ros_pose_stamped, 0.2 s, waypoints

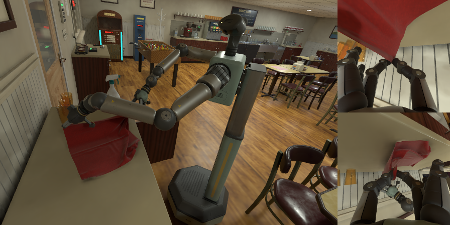R 514 337 1019, 14 75 -65, -97 24 8, 0, tips 0 -5 145, 23 89 140, 0 9 147, -23 78 145. L 701 645 1021, 71 16 -68, -28 96 -7, 0, tips 0 5 144, 23 -78 145, 0 -8 149, -23 -77 145. Camera -28 1111 1562, 31 -81 -49, -90 -41 11
right_pose: {position: {x: 0.5140, y: 0.3367, z: 1.0195}, orientation: {x: -0.545, y: 0.726, z: 0.285, w: 0.308}}
right_gripper: {position: 0.0000}
right_thumb: {thumb_x: 0.0000, thumb_y: -0.0048, thumb_z: 0.1452}
right_index: {index_x: 0.0230, index_y: 0.0887, index_z: 0.1402}
right_middle: {middle_x: 0.0000, middle_y: 0.0089, middle_z: 0.1473}
right_ring: {ring_x: -0.0230, ring_y: 0.0778, ring_z: 0.1450}
left_pose: {position: {x: 0.7010, y: 0.6449, z: 1.0208}, orientation: {x: -0.147, y: 0.906, z: 0.023, w: 0.396}}
left_gripper: {position: 0.0000}
left_thumb: {thumb_x: 0.0000, thumb_y: 0.0054, thumb_z: 0.1438}
left_index: {index_x: 0.0230, index_y: -0.0776, index_z: 0.1449}
left_middle: {middle_x: 0.0000, middle_y: -0.0077, middle_z: 0.1488}
left_ring: {ring_x: -0.0230, ring_y: -0.0774, ring_z: 0.1451}

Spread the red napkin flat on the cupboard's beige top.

right_pose: {position: {x: 0.5343, y: 0.3197, z: 0.9879}, orientation: {x: -0.538, y: 0.745, z: 0.269, w: 0.288}}
right_gripper: {position: 0.0004}
right_thumb: {thumb_x: 0.0000, thumb_y: 0.0242, thumb_z: 0.1263}
right_index: {index_x: 0.0230, index_y: 0.0891, index_z: 0.1402}
right_middle: {middle_x: 0.0000, middle_y: -0.0335, middle_z: 0.1159}
right_ring: {ring_x: -0.0230, ring_y: 0.0784, ring_z: 0.1452}
left_pose: {position: {x: 0.7256, y: 0.6261, z: 0.9896}, orientation: {x: -0.143, y: 0.912, z: 0.010, w: 0.385}}
left_thumb: {thumb_x: 0.0000, thumb_y: -0.0213, thumb_z: 0.1264}
left_index: {index_x: 0.0230, index_y: -0.0777, index_z: 0.1449}
left_middle: {middle_x: 0.0000, middle_y: 0.0380, middle_z: 0.1135}
left_ring: {ring_x: -0.0230, ring_y: -0.0781, ring_z: 0.1453}
